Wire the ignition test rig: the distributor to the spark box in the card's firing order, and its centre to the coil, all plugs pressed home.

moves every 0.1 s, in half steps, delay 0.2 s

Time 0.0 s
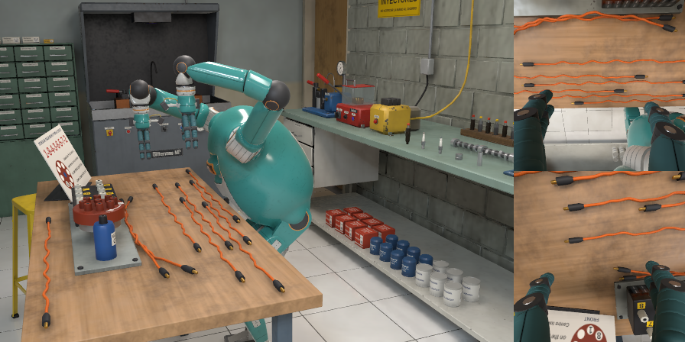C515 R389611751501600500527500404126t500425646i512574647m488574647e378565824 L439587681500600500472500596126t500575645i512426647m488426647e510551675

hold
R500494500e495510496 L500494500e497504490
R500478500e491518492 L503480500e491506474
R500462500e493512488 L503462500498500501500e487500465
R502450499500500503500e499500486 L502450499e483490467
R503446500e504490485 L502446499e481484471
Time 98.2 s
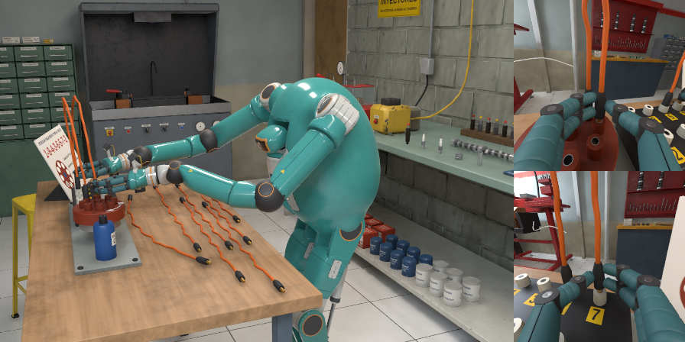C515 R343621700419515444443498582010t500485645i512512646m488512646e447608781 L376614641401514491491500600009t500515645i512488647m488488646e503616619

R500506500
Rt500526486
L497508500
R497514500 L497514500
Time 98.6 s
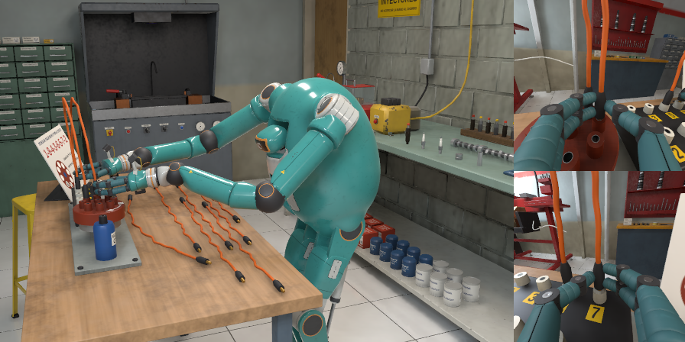C515 R343622700419515444443498582009t500486645i512512646m488512646e447608781 L376614641401514491491500600009t500515645i512488646m488488646e503617619

R497520500 L497522500
R498526501 L499528498
R498530501 L497532500
R497534500 L496534498
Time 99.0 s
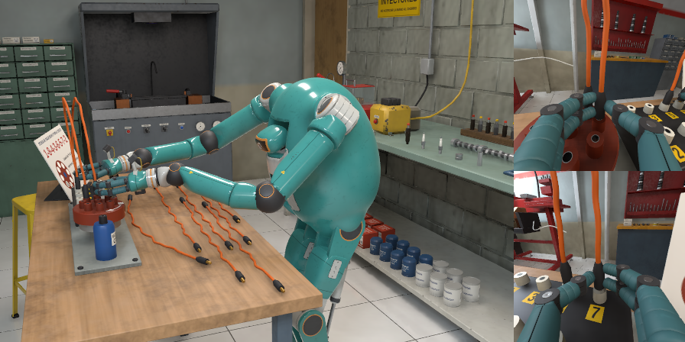C515 R343622700419514443443498582009t500486645i512512646m488512646e448608780 L376614641401513492491500600009t500515645i512488646m488488646e503617619

R497538500 L496532498
R497534500 L496536498
R497538500 L496538498
L496540498
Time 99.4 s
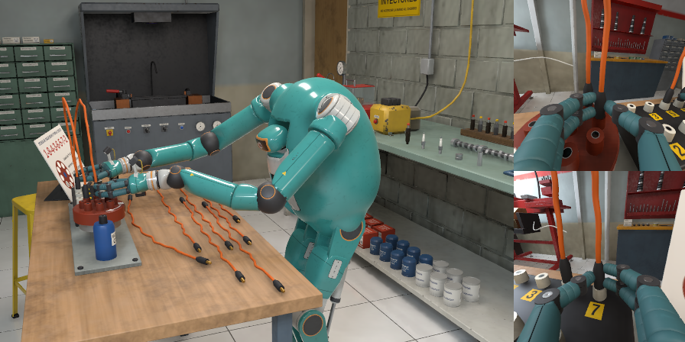C515 R343624700419513443443498582009t500486645i512513646m488512646e448610779 L377616641401512492492500600009t500515645i512488646m488488646e503618621

R497534500 L496536498
R497516500 L496518498e501508502
R498496501 L496498498
R498492501 L496494498
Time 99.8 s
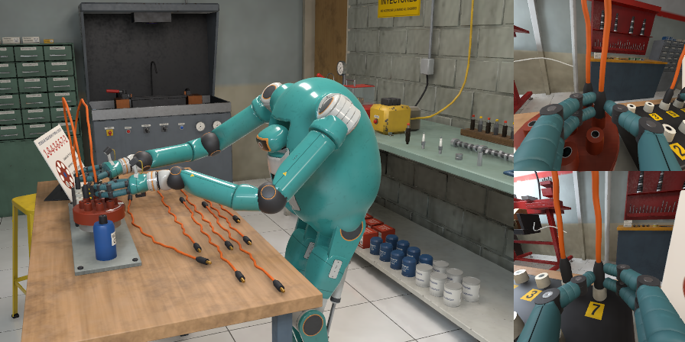C515 R343624700419513443443498582009t500486645i512513646m488512646e449610778 L377616641401511492492500600009t500514645i512488646m488488646e504618621

hold
R500498500 L499500498
R500504500t500521489i500483493m500483493 L499506498
Rm500484493
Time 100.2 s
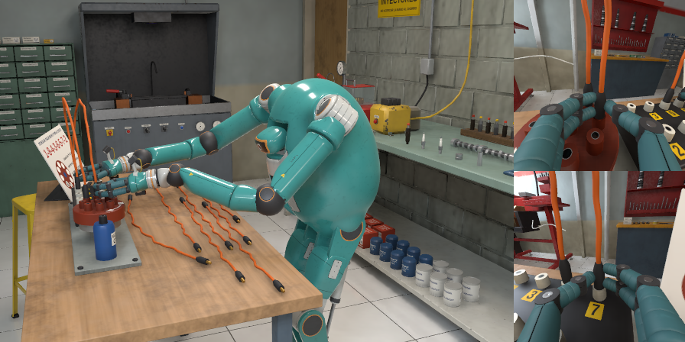C515 R343623700419516444443498582009t500486645i512513646m488512646e447609781 L376615641401514491491500600009t500515645i512488646m488488646e503619620

Rt500524487i500481491m500481491
Rt500526485i500479490m500479490
hold
Rt500520490i500484493m500484493 Lt500479489i500518492m500516493
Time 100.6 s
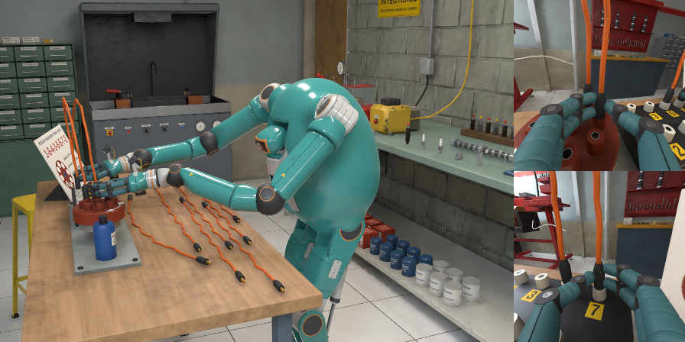C515 R343623700419515444443498582009t500486645i512513646m488512646e448609780 L376615641401514491491500600009t500515645i512488646m488488646e503619621

Rt500507497i500494498m500494498 Lt500492497i500506498m500506498
Rt500499500i500501500m500501500 Lt500501500i500499500m500499500
Rt500498500i500502500m500502500 Lt500502500i500498500m500498500
Rt500497500i500503500m500503500 Lt500503500i500497500m500497500
Rt500497500i500503500m500503500 Lt500503500i500496500m500496500
Ri500503500m500503500
Rt500499500i500503500m500503500 Li500497500m500497500
R504506502t500499500m500503500 L503502500i500497500m500498500
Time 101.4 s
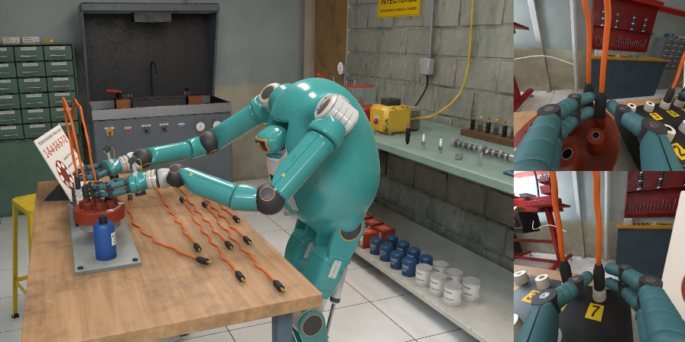C515 R343623700419515444443498582016t500482645i512516647m488515646e448609780 L376616641401514491491500600017t500519645i512485647m488485646e504619621

R516500511 L518498501m500498500
R531492522i500501500e514502542 L536492501
R549486533503498498500 L558486497499502496500
R563484541509494496500 L572486494497504492500
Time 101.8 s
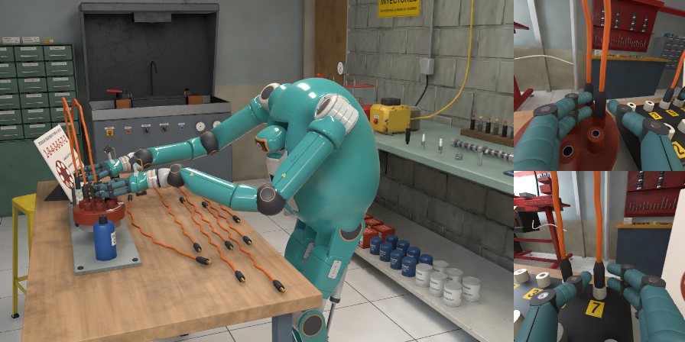C515 R344623701419515444443498582021t500480645i512519647m488518646e449610782 L378616641401514491491500600021t500520645i512481647m488482646e505619620

R563488538518490491500 L571492482493508483500e541480427
R554494532526486488500 L562498469491512474500e530452413
R547498530530484487500 L556500461490514470500e527438413
R546504528529484486500 L555506460488514467500e526436421
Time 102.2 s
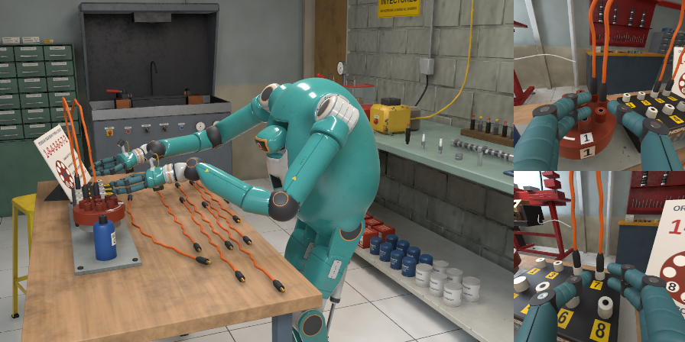C515 R356620709421522442440494580022t500480645i512519647m488519646e452604799 L392613639402521494494503600022t500520645i512481647m488481646e513619610

R547500530529484486500 L554504462486514468500e524430428
R547498530531482485500 L553502461489514468500
R547496530531482485500 L553500458489514468500
R547498530531484485500 L555504460488514467500
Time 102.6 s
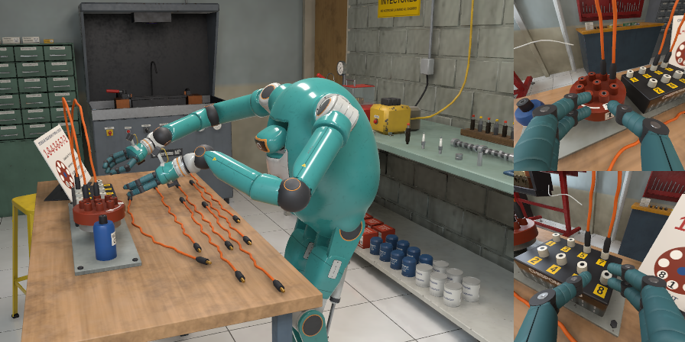C515 R367620715431542441430483569022t500480645i512519647m488519646e450582811 L405614631409542500506512599022t500520645i512481647m488481646e519606592

R549500529531484485500 L553504461488514467500
R545500527531484485500 L551504462489514468500
R535504524531484485500 L550506460487514470500
R523510518531484485500 L549514459487512470500
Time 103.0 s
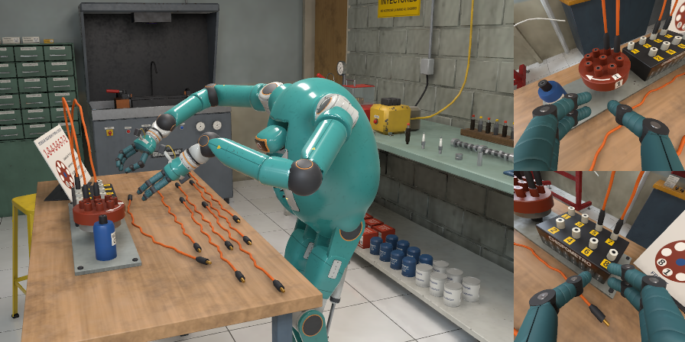C515 R378620722444562445420477555022t500480645i512519647m488519646e450563815 L417615622422563504519517597022t500520645i512481647m488481646e525591582

R507516512531484485500 L547520460489512468500
R498520507531484485500 L545526459489512468500
R493522508530484487500 L543528458489514468500
R493522508530482487500 L545528459489514468500
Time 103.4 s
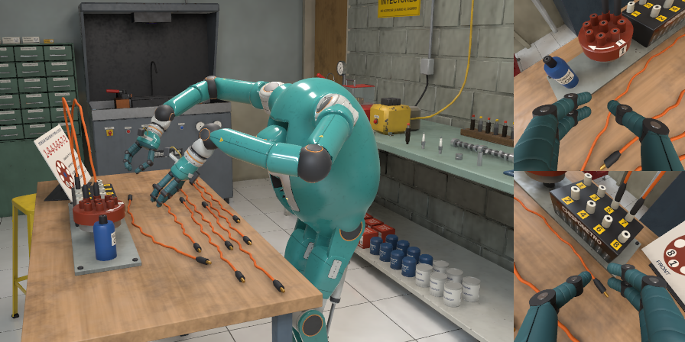C515 R383622727458579455412475539022t500480645i512519647m488519646e449557813 L429618613439579504532520592022t500520645i512481647m488481646e530582577

R493522508531484485500 L546528458486512468500
R494522505531484485500 L546528458487512470500
R495524506530484487500 L545528459489514468500e500480497
R493522508530486487500 L545528459489512468500
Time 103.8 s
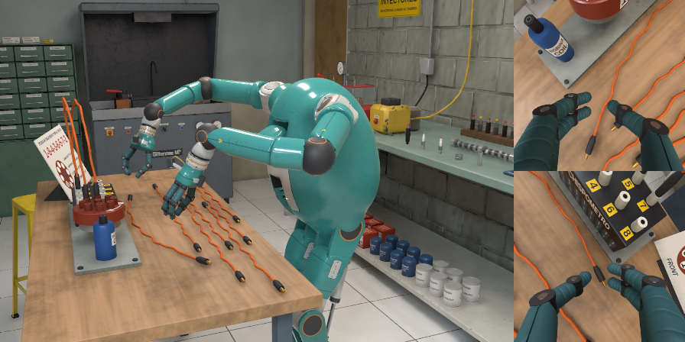C515 R382627729471591471405477522022t500480645i512519647m488519646e443557805 L439624604460592502546518587022t500520645i512481647m488481646e532577575

R493522508530486487500 L545528459487512470500
R493524508530484487500 L545530459487514470500
R493524508530484487500 L545528459487512470500
R494522505530486487500e481504437 L543528461489512471500
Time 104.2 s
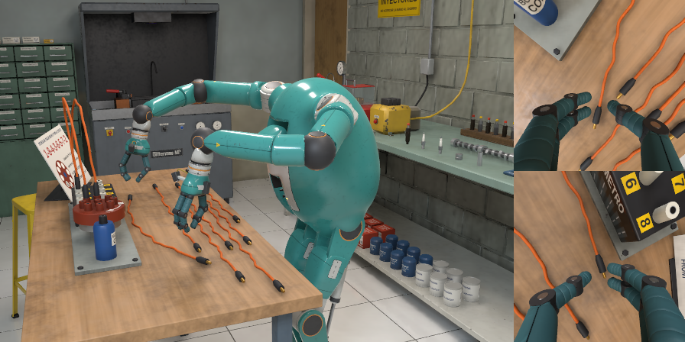C515 R381632731483598490401484505022t500480645i512519647m488519646e438559794 L450630595483598496558513580022t500520645i512481647m488481646e532574575

R495518504524488489500 L533522471491510477500
R497510502515492494500 L523514481493506483500
R500506503508496497500 L513506490
R500502503 L503502498
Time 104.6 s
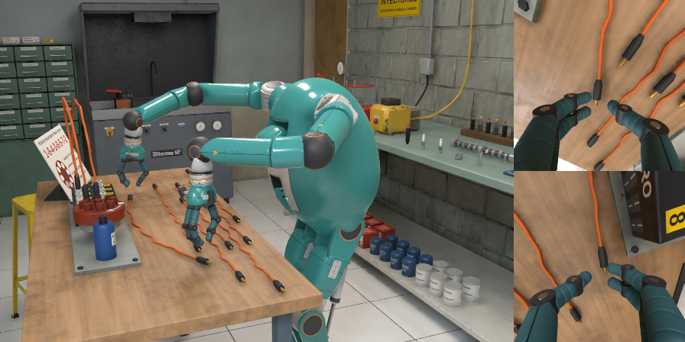C515 R380637733492599509401493492022t500480645i512519647m488519646e434560781 L460636586503599489567506574022t500520645i512481647m488481646e531574575

hold
hold
R493518490510494503500t500498500i500502500m500502500 L490520503494502492500t500502500i500498500m500498500
R487538482518490504500 L480542507488504487500
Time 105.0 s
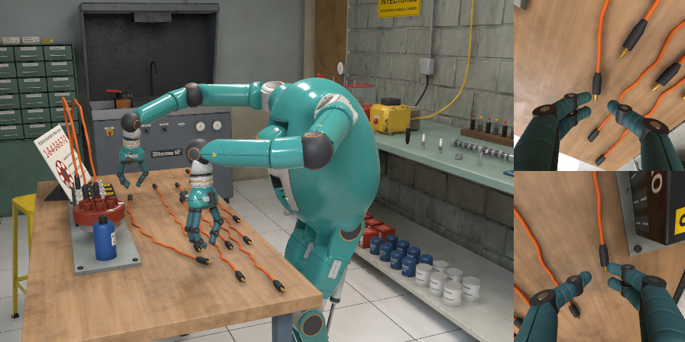C515 R380637733494599513401495489022t500480645i512519647m488519646e433561779 L461637585506599487568505573022t500520645i512481647m488481646e530574575

R486552481517490503500 L480554507488504487500
R490550487511492502500 L487550502491502492500
R498538494506496501500 L494540502495502496500
R500524500 L498526501
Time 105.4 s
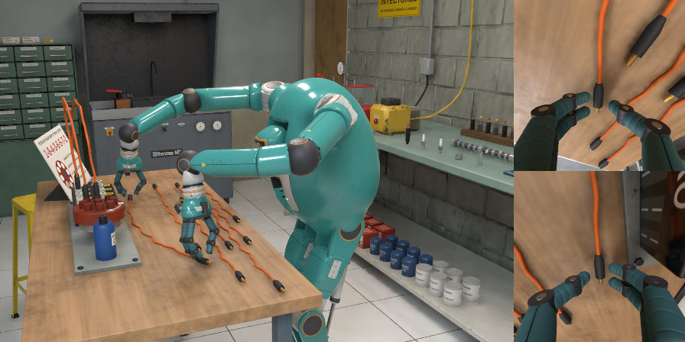C515 R378646730491597522402495483025t500478645i512521647m488521646e432565771 L458645586514597480570504571025t500522645i512479647m488479646e523579579

R500512500 L501512502
L501512502
Rt500499501
hold
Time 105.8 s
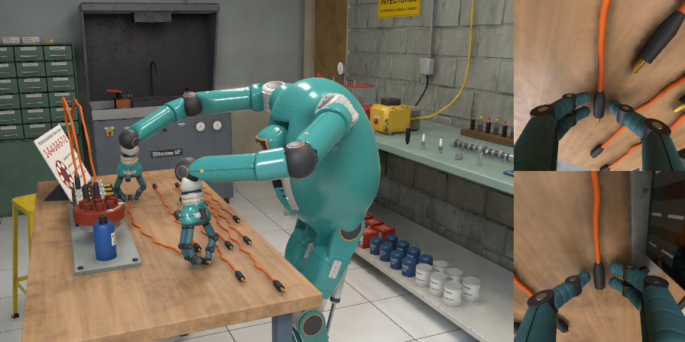C515 R377649730490597524402494481025t500479645i512521646m488521646e432568767 L458649586514597478570505571025t500522645i512479646m488479646e521581581

Rt500502501i500497501m500496500 Lt500497501i500503501m500503501
Rt500504500 Lt500496501m500504501
Rt500504500i500496500m500496500 Lt500496500m500504500
Rt500505500i500495500m500496500 Lt500494500i500505500m500506500
Rt500504500i500495500m500496500 Lt500494500m500506500
Rt500504500m500496500 Lt500495500i500505500m500505500
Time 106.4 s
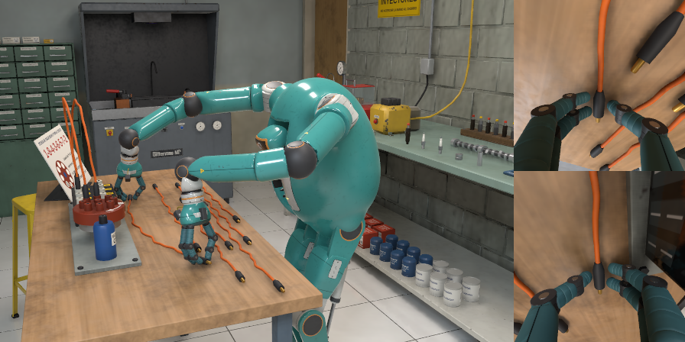C515 R377649730490597523402494482020t500482645i512520646m488517646e432569767 L458649586514597478570505571021t500519646i512480646m488483647e521581581

Rt500499500i500495500m500495500 Lt500499499m500501499
Rt500499500m500501500 Lt500500499
Rm500501500 Li500505500
Rt500505498i500496499m500495498 Lt500494498i500503499m500505498
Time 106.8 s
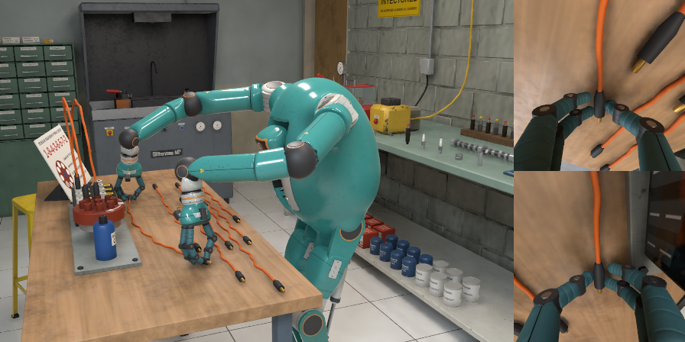C515 R377649730489597523402493482016t500483645i512519647m488514647e432568768 L457649586514597478570506571016t500517646i512481646m488486647e521581581

Rt500516494i500488496m500486495 Lt500483493i500511496m500513495
Rt500526487i500480492m500478491 Lt500474487i500519492m500520491
R504504499t500525486i500478491m500477489 L502506503t500474486i500521492m500524489
R505480496i500481492m500476488 L499480506t500476487
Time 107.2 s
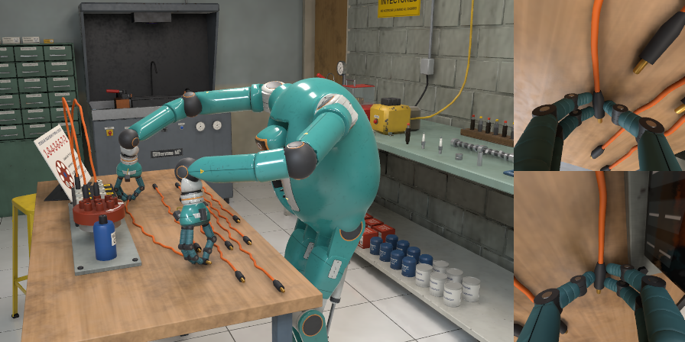C515 R377649730489597523402493482011t500487644i512516645m488513646e432568768 L457649586514597478570506571011t500513644i512483645m488486646e521581581

R504452492 L496452508
R502430489t500522489i500483494m500478490e500456500 L492432509t500478489i500517494m500522490
R503438490t500516492i500488496m500483492 L494438509t500484493i500512496m500517493
R502464493 L496464505
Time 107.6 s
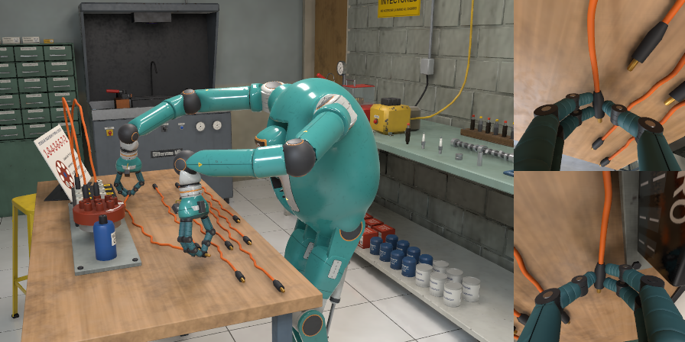C515 R377642729490597523402494481009t500488644i512515645m488513646e432566768 L456642587514597478571505571009t500512644i512484645m488487646e520579580

L498490501t500483492
hold
hold
hold
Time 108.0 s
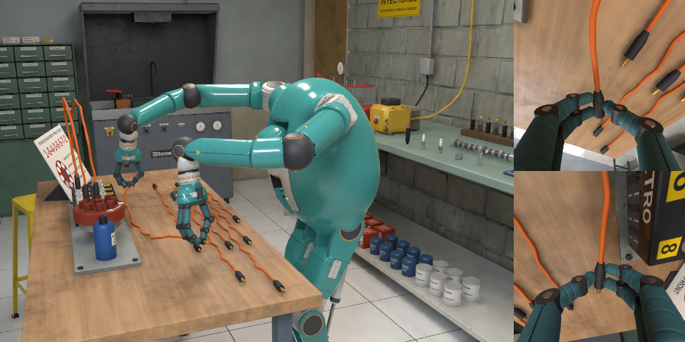C515 R378636728490597524402495481009t500487644i512515645m488512646e432560768 L456635588515597479571505571010t500513645i512484645m488487646e519576580

hold
R500504500 L502504499
R499506498 L502506499
hold
hold
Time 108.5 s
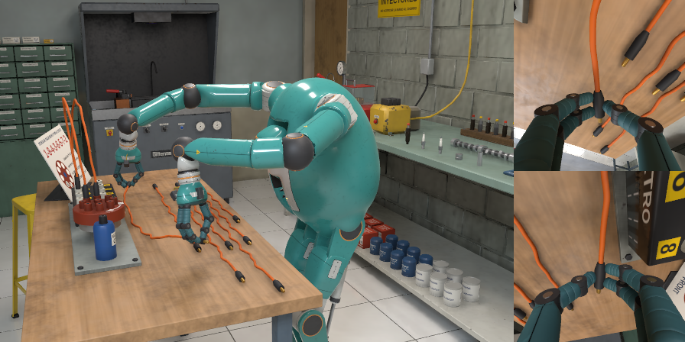C515 R378636728490597524402494481009t500487644i512515645m488512646e432560768 L456635588515597479571505571010t500513645i512484645m488487646e519576580

hold
R500518507494500499500 L486518491504500505500
R498536514488500497500 L472534479509500508500
R497548517485502496500 L465544473511498512500
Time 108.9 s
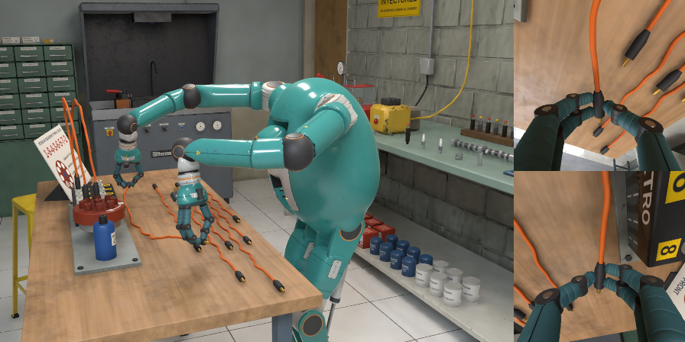C515 R378636727490597523402494481009t500487644i512515645m488512646e432561768 L456636587514597479571505571010t500513645i512484645m488487646e519576580

R498546514483502497500 L462546476512498513500t500482491i500513495m500518492e495516506
R501538502 L472538489
R502524489 L482522503502500503500t500479489i500515494m500521490
R504518485 L487516510t500480490m500520491
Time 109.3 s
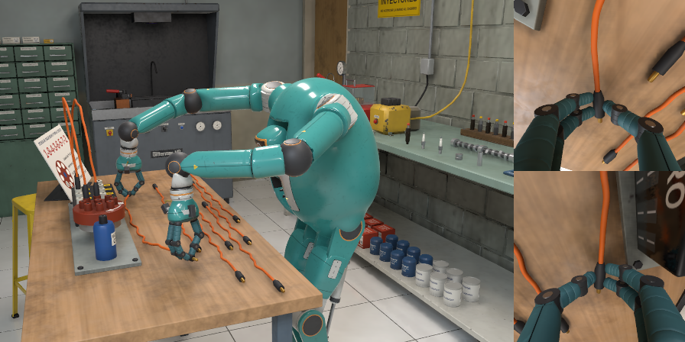C515 R377646730493599513402495483009t500487644i512515645m488512646e433566773 L448646582507599487569505572010t500513645i512484645m488487646e518580581

R502514489 L490512507t500483492i500512496m500517493
R501508494 L495506506
hold
Rt500518492i500487495m500481492
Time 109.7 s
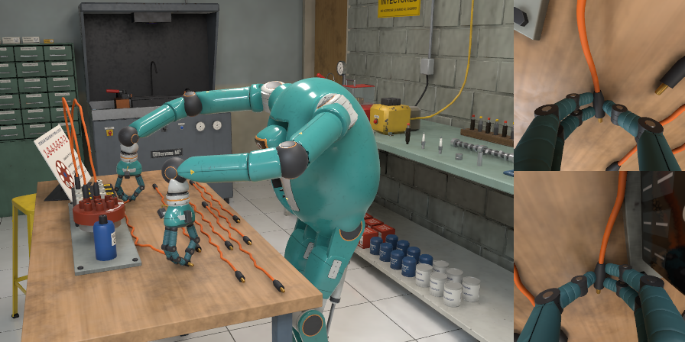C515 R378649728492599513402495483009t500487644i512515645m488512646e433568771 L445648584506599487569505572010t500513645i512484645m488487646e516581583

R500502497t500520490i500484494m500479490 L500502500
Rt500517492i500487495m500483492 Lt500487494i500509497m500513494
Rt500506498i500496499m500494498 Lt500496498i500503499m500505498
Rt500499500i500501500m500501500 Lt500501500i500499500m500499500
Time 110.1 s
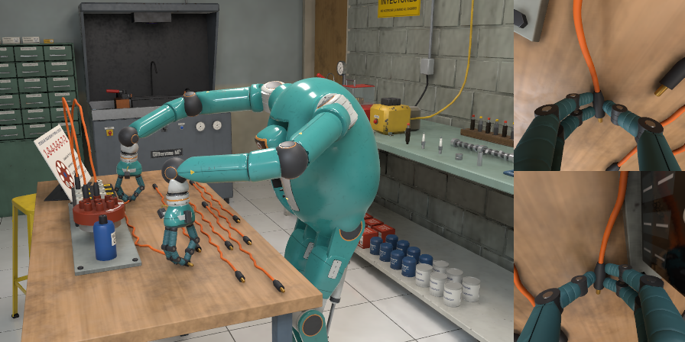C515 R378649728492599513402495483009t500487644i512515646m488512646e433569771 L445649584506599487569505572010t500513645i512484646m488487646e516582583

Rt500498500i500503500m500502500 Lt500502500i500498500m500498500
Rt500497500i500503500m500503500 Lt500503500i500497500m500497500
Rt500497500i500504500m500504500 Lt500504500i500496500m500496500
Lt500505500i500496500m500494500
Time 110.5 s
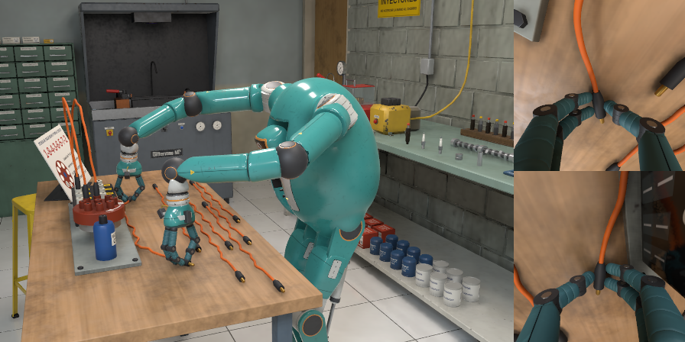C515 R378649727492599512402495483014t500485645i512518646m488514646e433569771 L445649584506599487569505572015t500515645i512482646m488485646e516582583

Rt500498500i500501500m500504500 Lt500504500i500499500
Ri500499500m500503500
Rt500498500i500499500 Lt500502501
R501498502t500497500m500502500 Li500500501
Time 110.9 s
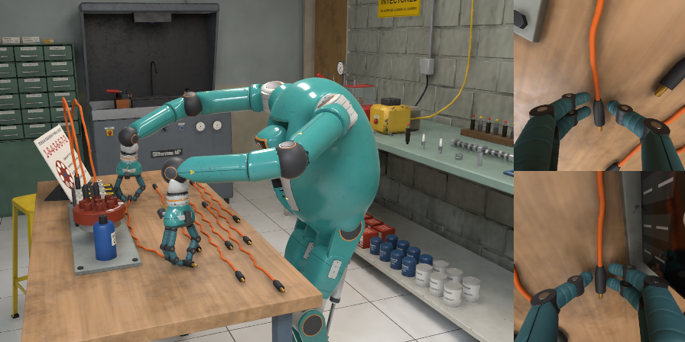C515 R378649727493599512402495483020t500482645i512520646m488518646e433569771 L445649584506599487569505572024t500520645i512479646m488480647e516582583

R501490504i500501500 L503490498
R498478507 L506478495
R498462511t500499501 L508462491
R498454514 L510456490
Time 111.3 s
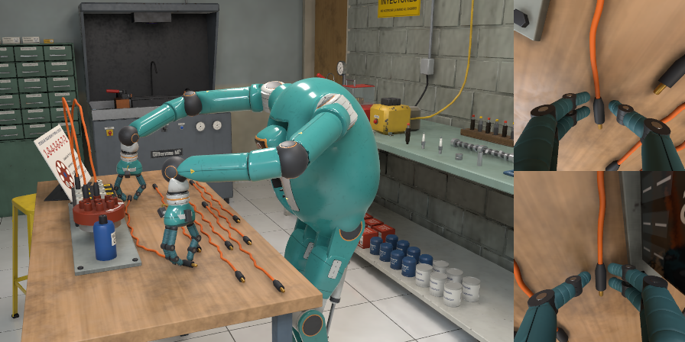C515 R378648728493599512402495483024t500479645i512520646m488521646e433568772 L446647584506599487569505572026t500522646i512479647m488479647e516581583

R498460514499500498500 L508460491
R499474508e500480510 L506474495500502500500
R500488503i500500501 L502486496
L502496499500500500500
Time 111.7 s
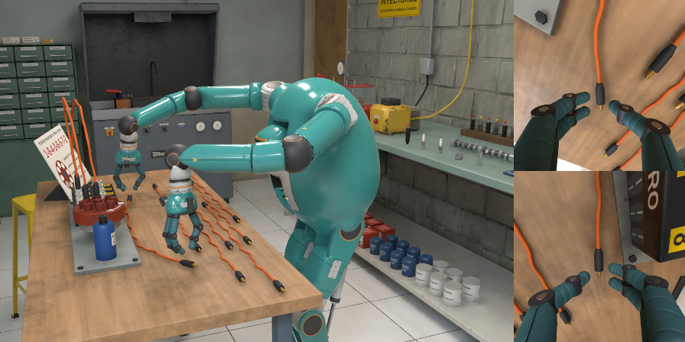C515 R377639731493599512402495483025t500478646i512521646m488521646e433564775 L448639582506599487569505572026t500522646i512479647m488479647e518577581

R498498501 L500498500
hold
hold
hold
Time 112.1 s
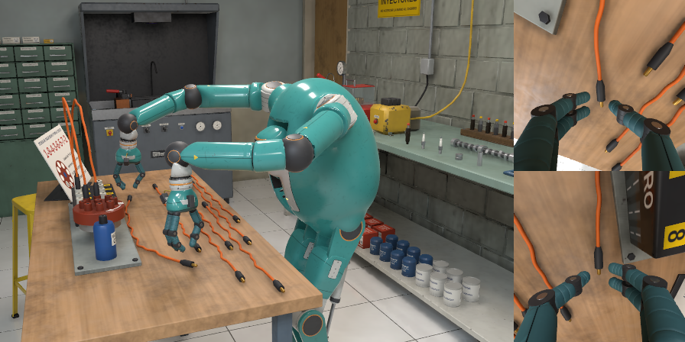C515 R377638731493599512402495483025t500478646i512521647m488521646e433562776 L448637582506599487570505572026t500522646i512479647m488479647e519576580

R500500500
L498498501
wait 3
R499510496506502501500 L500512500496494495500
R500520493511504502500 L500524500493488490500
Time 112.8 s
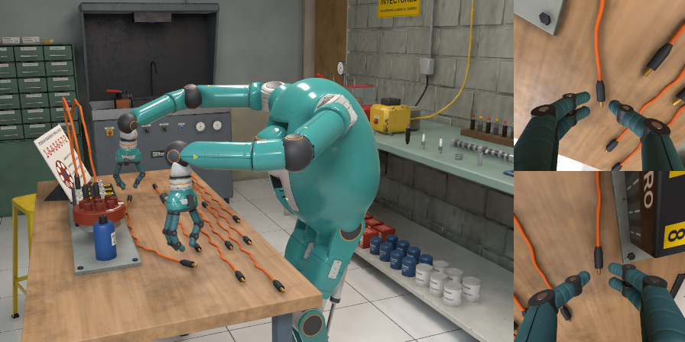C515 R377638731493599512402495483025t500478646i512521647m488521646e433562776 L448637582506599487570505572026t500522646i512479647m488479647e519576580

R500530487515504504500 L499534498490484490500
R500536487515504504500 L502538499489484488500
R501538492510502503500 L500540500493490490500
R499536498504500502500 L500538500498496497500
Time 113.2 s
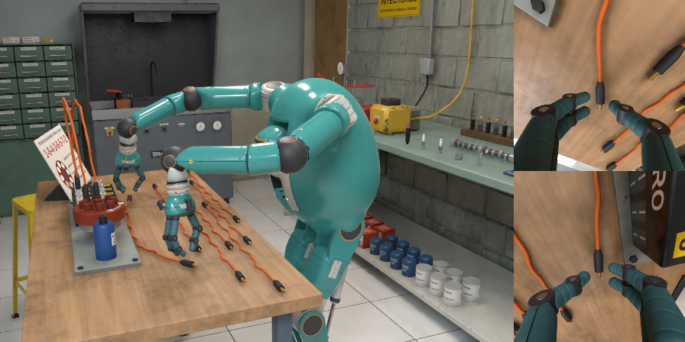C515 R377642730492598519401495485025t500478646i512521647m488521646e432564770 L448642581512598483564505577026t500522646i512479647m488479647e515579583

R499528498 L500528500
R500518500 L500518500500498500500
R502510499
R500510500502500499500
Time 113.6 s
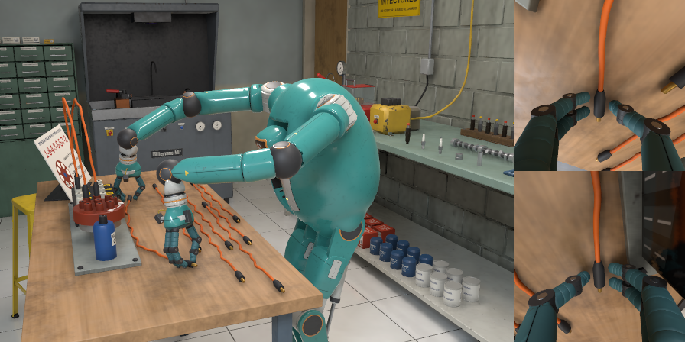C515 R377649729491597524401494485025t500478646i512520647m488521646e432568766 L448649581517597481561505579026t500522646i512479646m488479647e512582585

Rt500499500
hold
Rt500504500i500496500m500496500 Lt500496500i500503500m500504500
Ri500495500 Lt500495500i500504500m500505500
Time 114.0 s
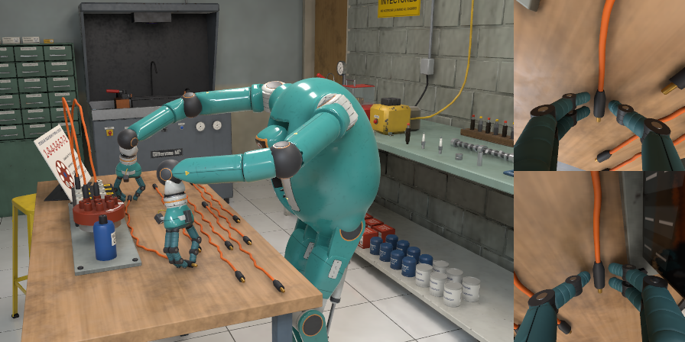C515 R377649729491597524401494485025t500478645i512521646m488521646e432569765 L448649581517597481560505580025t500522645i512479646m488479647e512582586

Rm500495500 Lm500505500
Rt500504500m500495500 Lt500495500m500505500
R502510499t500504500i500495500m500495500 Lt500495500m500505500
Rt500504500m500495500 Lt500495500i500504500m500505500
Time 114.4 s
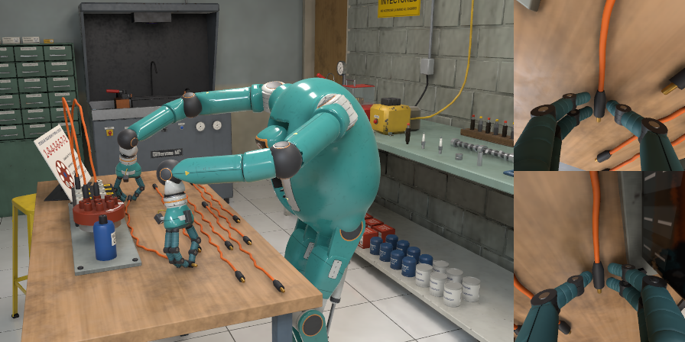C515 R377649729490597524401494486019t500482645i512520647m488516646e432569765 L448649581517597481560505580019t500518646i512480646m488484647e512582586

Rt500499500i500499500m500498500 Lt500497500i500499500m500502500
Rt500510496i500492497m500493497 Lt500489496i500508498m500508497
Rt500520491i500483494m500485493 Lt500479489i500516494m500516492
Rt500527485i500477491m500478489 L500512500t500472484i500523491m500523488
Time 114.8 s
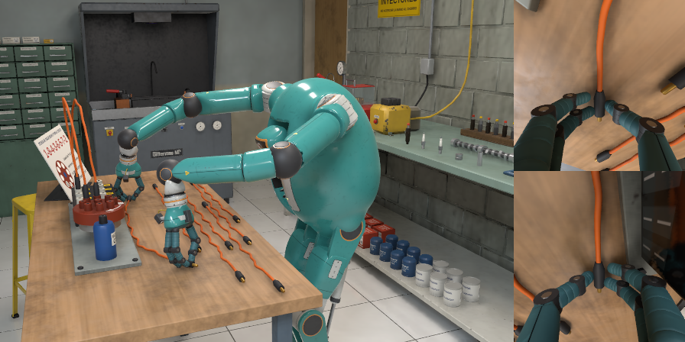C515 R377649729490597524401493486016t500484645i512520647m488514647e432569765 L448649581517597481560505580016t500516646i512479646m488486647e512582586

R503502500i500481493 L501506502t500476486i500518493m500524488
R502478496m500477489 L498480504t500476487i500518494
R503450490i500481493 L495450506m500525488
R502430489t500518491i500485494m500481491e501456502 L489428506t500479489i500517494m500523489e492460499
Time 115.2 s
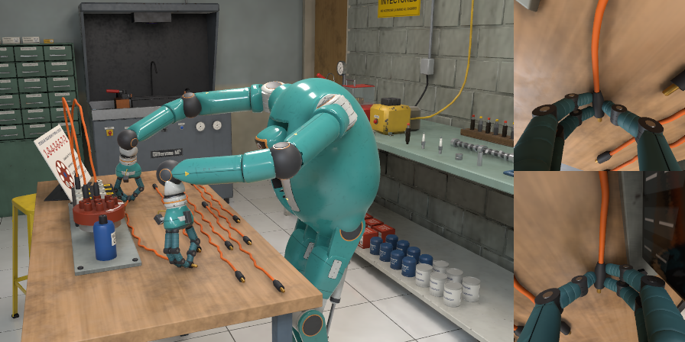C515 R377649729491597524401494485009t500488643i512516645m488513646e432569766 L448649581517597481560505580010t500512644i512484644m488487647e512582586

R504436492t500515493i500487495m500483492 L492436506t500484493i500512496m500518492
R502464493 L495464504
L498492501
hold
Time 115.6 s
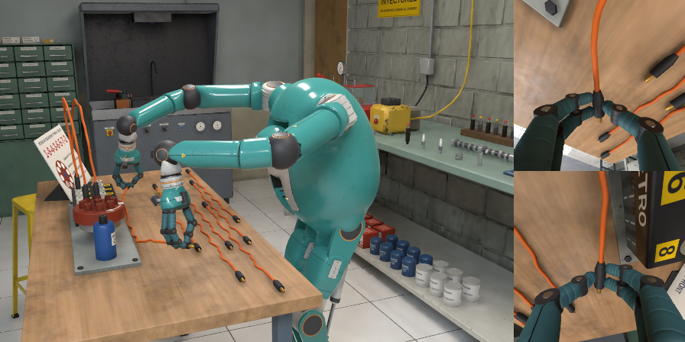C515 R378635726490597524401494485010t500487644i512516646m488513646e432561766 L446635583517597481560505580010t500513644i512484645m488487647e511576585

R500500500
L499504498
L487520490504500505500
L474538482507500510500
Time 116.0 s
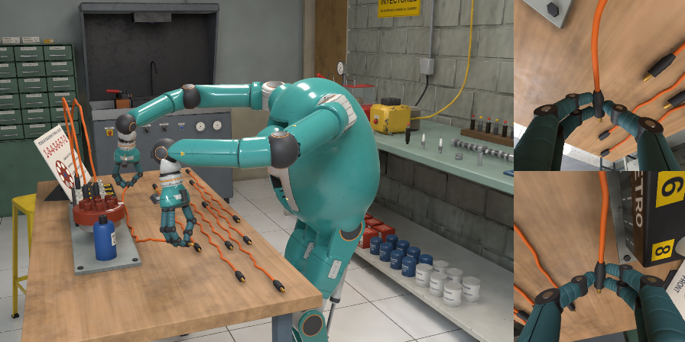C515 R377635726491597524401494485010t500487644i512516646m488513646e432561766 L446635583517597481560505580010t500513644i512484645m488487647e510575585

R500504500 L467548475510500513500
L465550476508500514500
L472540489504500509500t500482491i500513495m500520490
L480526503t500479489i500515494m500522489
